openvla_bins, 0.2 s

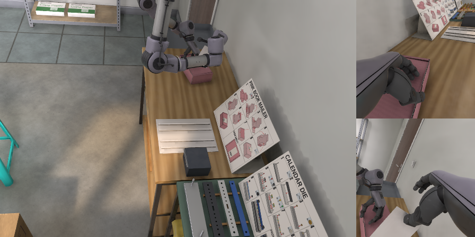R 185 -400 1599, -12 19 97, 46 -86 23, 67, tips 16 8 125, 24 89 125, 5 92 125, -12 41 59, -27 39 54. L 65 -350 1899, -37 83 40, -85 -48 21, 39, tips 15 -19 124, 23 -73 125, 5 -72 124, -11 -40 66, -27 -38 60. Base. Camera 2039, 14 -66 -73

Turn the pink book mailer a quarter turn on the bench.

133 122 131 141 138 119 161 128 131 128 128 125 128 128 124 128 128 128 128 128 128 128 128 129 129 128 128 128 69 129 120 126 128 133 127 128 133 127 128 128 125 128 128 126 128 128 128
